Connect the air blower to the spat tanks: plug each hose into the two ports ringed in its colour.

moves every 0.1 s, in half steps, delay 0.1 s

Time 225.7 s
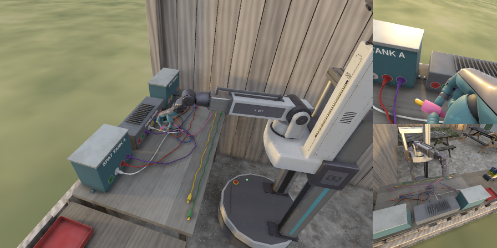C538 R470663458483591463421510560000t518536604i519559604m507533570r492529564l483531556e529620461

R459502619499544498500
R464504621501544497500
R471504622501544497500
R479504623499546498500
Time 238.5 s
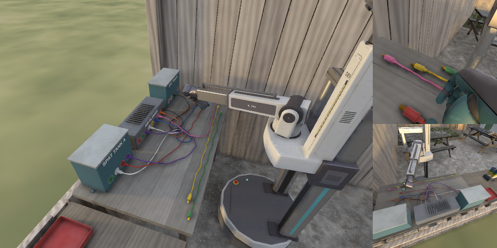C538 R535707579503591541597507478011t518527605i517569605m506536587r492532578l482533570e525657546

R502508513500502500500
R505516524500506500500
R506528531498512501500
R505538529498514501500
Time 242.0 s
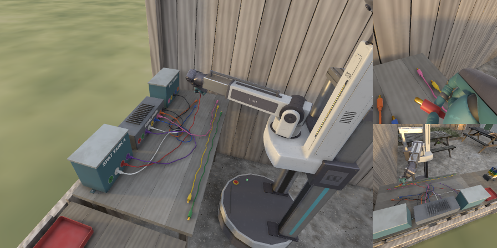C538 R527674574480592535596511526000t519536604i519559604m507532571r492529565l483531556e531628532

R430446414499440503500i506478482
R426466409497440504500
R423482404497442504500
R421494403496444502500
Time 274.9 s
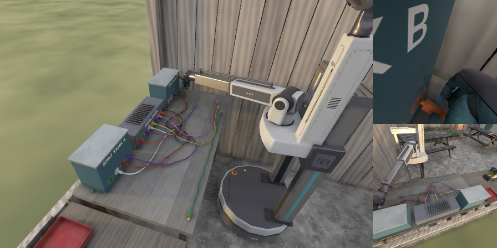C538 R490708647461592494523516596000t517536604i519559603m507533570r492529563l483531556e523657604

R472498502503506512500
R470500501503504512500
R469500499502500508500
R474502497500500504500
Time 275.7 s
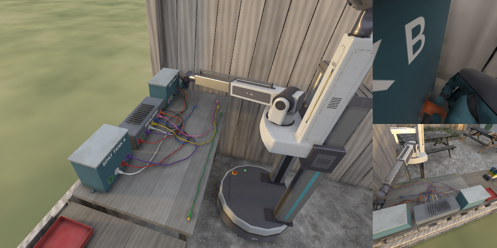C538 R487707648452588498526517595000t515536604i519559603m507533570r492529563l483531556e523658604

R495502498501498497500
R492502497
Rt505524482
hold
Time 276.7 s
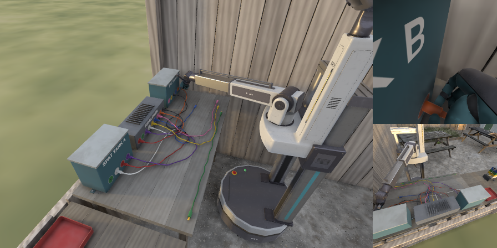C538 R487707647453588498526516595000t515535604i518562604m507533570r492529563l483531556e524658603

R507490497t500498500m500500501r500500501l500500501
R514478493500502500500t500494500i499503500m500500502r500500502l500500502
R522464485500506500500t501493500i499507501m500500506r500499505l500500508
R533454467502520499500i499505501m500500508r500501509l501499508
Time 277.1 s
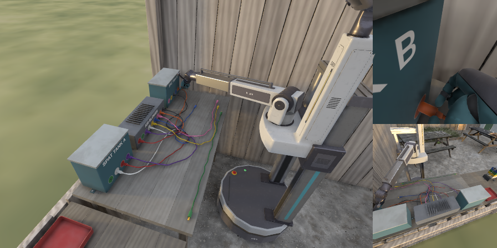C538 R490704647453588498527516595003t516531604i518564604m507533571r492528565l482531557e525656603

R541452445501536497500m499502511l500500505
R541462423501548497500t501499500m499503509l501500505
R540476406502556495500t501500500m499503507r500501503l500500504
R537490401502560495500m500501503r500501503l500501503
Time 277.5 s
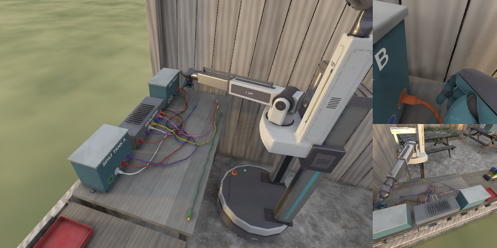C538 R498695634455588512551515584010t517527604i517568605m506535583r492530574l483531565e527647589

R534496404502562495500m500501502r499501503l500501503
R533500407499562494500
R533502407499562494500m500501501r500501501l500501502
R535504406499562494500l500501502
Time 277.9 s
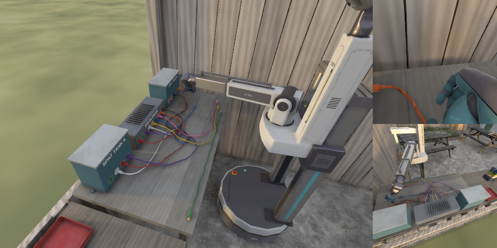C538 R506694615467590530583512555010t517527604i517568605m506536586r491531577l482531569e522646570

R534508404499562494500l500501502
R535514401497562495500
R536522403497560495500
R534534413496554495500
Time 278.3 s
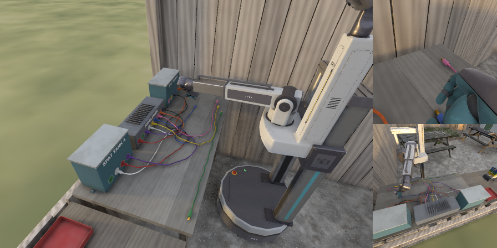C538 R514696595485590541599510514010t517527604i517568605m506536586r492531578l482532570e516647557

R527544432496544495500
R520548462496528495500
R511546486
R504528500
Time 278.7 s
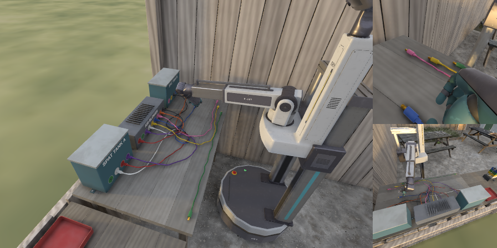C538 R520704583498591542599507488010t517527604i517568605m506536586r492531578l482532570e514654551

hold
hold
hold
R502508513
R504516527500502500500
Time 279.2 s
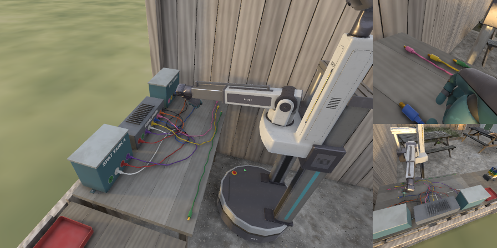C538 R520707583499591541599507488010t517527604i517568605m506536586r492531578l482532570e514657551

R504528536
R504538536
R504540527
R502536514
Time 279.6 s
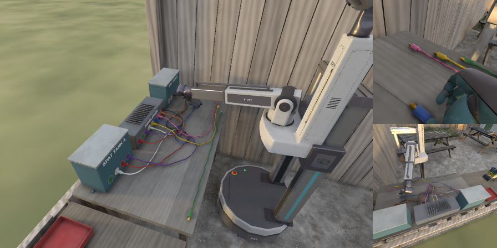C538 R521712590499591541599507487010t517527604i517568605m506536586r492531578l482532570e514662557

R501526506
R501518502
R501510502
hold
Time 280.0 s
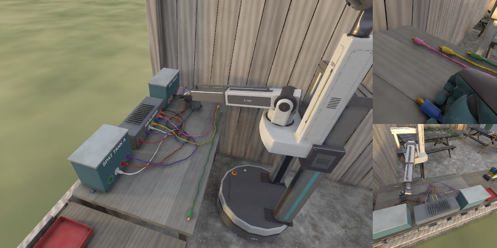C538 R522718592499591541599507487010t517527604i518568605m506536586r492531578l482532570e515667559

hold
Ri499502502
Rt500502500i500500502
Rt500505500i500497501
R496504502
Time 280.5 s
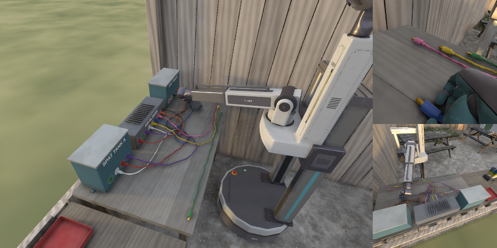C538 R522718592499591541599506487009t517527604i518567604m506536586r492531578l482532570e515667559

Rt500504500i500496500
Ri500496500
Rt500502500i500496500
Rt501502498i501497499
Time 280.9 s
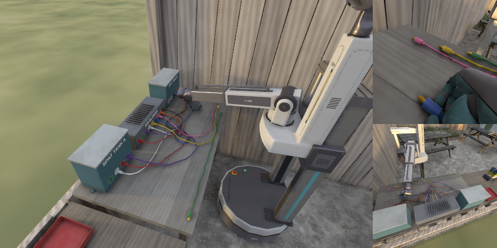C538 R522718592499591541599507487002t517532604i518562604m506536586r492531578l482532570e515668559

Rt502513492i503488493m500499497r500499496l501500498
Rt503522486i505480486m500498496l501499496
Rt502518490i502483489m500498496r500499496l502499496
R500496500t502516493i501485491m500498496r500499496l502500496
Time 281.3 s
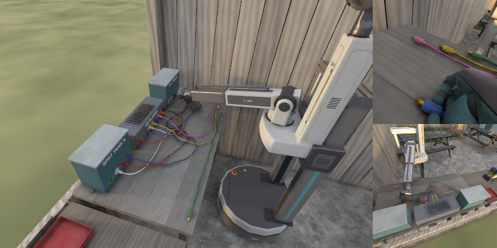C538 R522719592499591541599507487000t518534602i521559603m506535584r492531576l482532568e515668559

R498484501t502512496i502490495m500498496r500499496l502500496
R497470504500498500500t502511495i501489494m500499496r500499496l501499496
R494454507501486502500i500488493m500499496r500499496l500499496
R493442512499470503500i501488492m500499496r500499496l500499496
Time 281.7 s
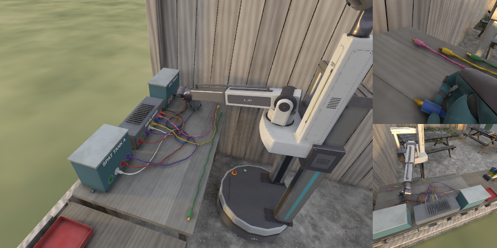C538 R521715592499591541599507488000t517535604i520560604m506533579r492530572l484531562e515665559

R483434526499454503500t502511493m500499496r500499496
R475436541499444503500t502513492i503487491m500499496r500499496l500500498
R466444554499440503500t502515490i502484489m500500496r500500496l500501499
R462456560500438504500t503518489i503482487l500501499
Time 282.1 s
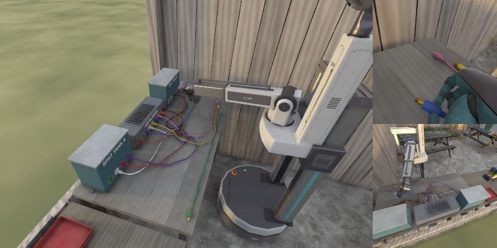C538 R518703597485591538598509517000t517535604i520560604m507532574r492528567l483530558e519653558

R457470564498436505500t503520487i504480485m500501498r500500497
R457484567497436504500t504522485i505479483m500501498r500500497
R456496570497436504500t504525483i505477481
R456508570497438504500
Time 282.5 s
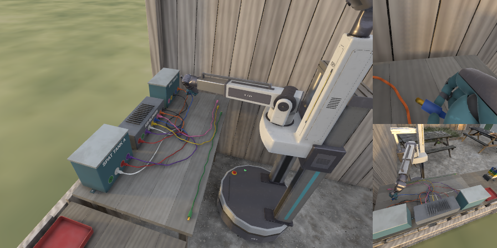C538 R509696610469592525581512558000t517535604i519559604m507533570r492528564l483531557e524647564

R452518571497436504500
R452526571497438504500t504525482
R454534562499446503500
R457540549499454503500
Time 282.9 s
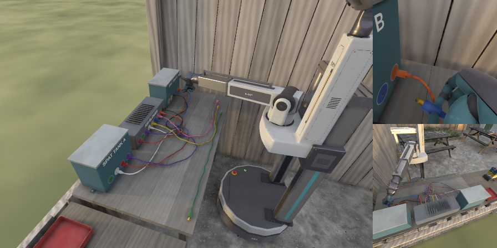C538 R499699624460592506548515587000t517535604i519559604m507533570r492528564l483531556e528648579

R462540531499470503500
R472536520498484501500
R482524509
Rt504523484i505479483
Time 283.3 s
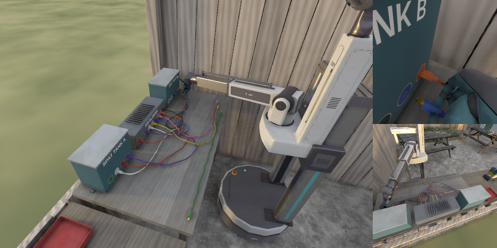C538 R492706630459591496527516595000t517535604i519559604m507533570r492528564l483531556e526655589

Rt503519487i504482486m500499499l501500499
Rt503515491i503486490m501499498r500500497l501500498
Rt502511493i502489493
R498500501m501500500r499500499l500500501
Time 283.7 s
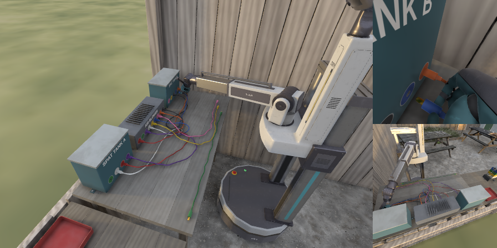C538 R491708631459591495525517595000t518535604i519560604m507532569r493528563l483531555e525656589

R495500503501498502500m500501501
R491500504502498504500
R489502505502498504500
R489502505502496504500
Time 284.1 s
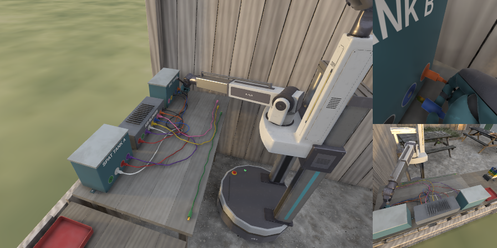C538 R490708632458591495524516596000t519535604i519560604m507532569r492528563l483531555e525656590

R488502503
R488500503
R488500503
R491500504
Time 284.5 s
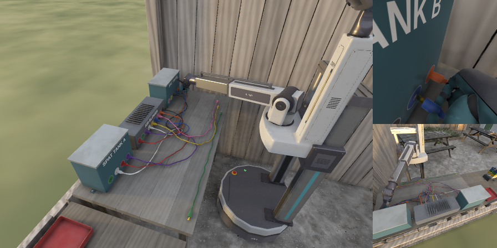C538 R488708632457590495523516596000t519535604i519560604m507533570r492528563l483531555e524657591

R491500504
R489500505
R491500504t501513493i503486491r500501500l501500502
R493500503t502516491i504483488
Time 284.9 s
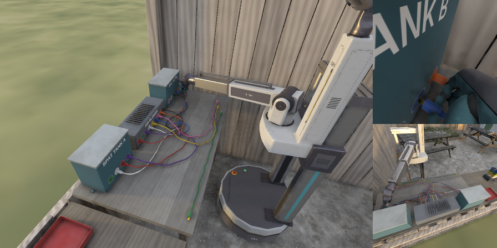C538 R486708633457590495523516596000t518535603i519560604m507533570r492528563l483531555e522657591

Rt503518489i505481486
Rt504521487i505479484
Rt504524484i506477481
R487502502500502504500
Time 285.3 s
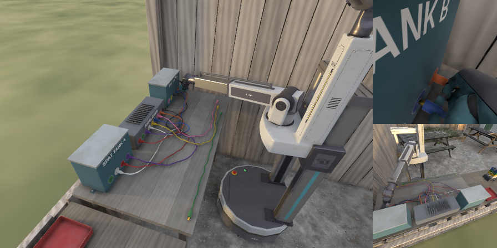C538 R486708634457590495523516596000t517535603i519560604m507533570r492529564l483531556e522657592

R479502501502504508500
R471502500
R469500499
R471502499501500502500
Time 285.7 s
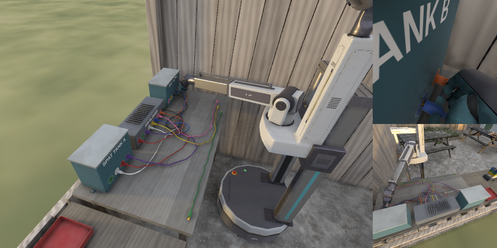C538 R484708634453588497525516596000t516536603i519560604m507533570r492529564l483531556e521658592

R476502496
R479502497501498502500
R480502501
R487502500
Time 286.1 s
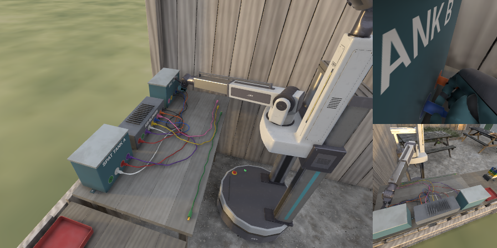C538 R483708635452588498525516595000t515536603i519560604m507533570r492529564l483531556e520658592

R493502499499498498500
R493500499
R492500497
hold
